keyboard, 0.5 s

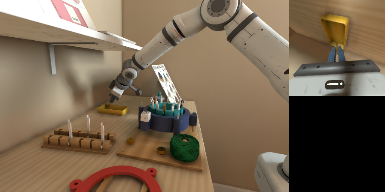R -159 196 773, -45 72 52, -23 47 -85, 8. Base. Camera 1060, 1 22 98, 100 -3 0

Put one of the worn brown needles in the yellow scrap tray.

> d14 f25 w2 k2 e4 l7 x2
